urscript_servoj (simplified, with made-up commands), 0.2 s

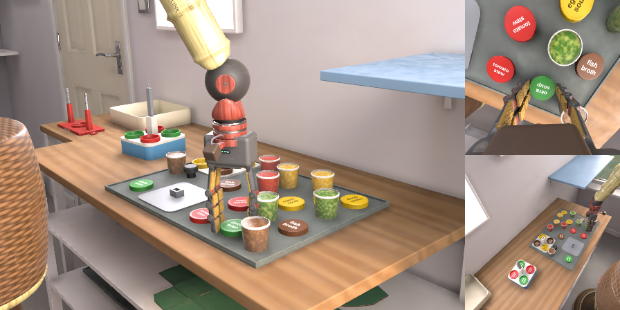R joints 45 32 33 87 1 27 -74, 436 -406 833, 1 0 -100, 47 -88 1, 58. Torso joints 283. Base. Camera -173 -1149 1259, 61 74 -29, 76 -64 -4
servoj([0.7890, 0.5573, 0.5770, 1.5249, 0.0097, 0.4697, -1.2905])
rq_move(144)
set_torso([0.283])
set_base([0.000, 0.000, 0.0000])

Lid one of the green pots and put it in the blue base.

servoj([0.7799, 0.5078, 0.5531, 1.5408, 0.0085, 0.5300, -1.2801])
rq_move(161)
set_base([0.000, 0.000, -0.0001])
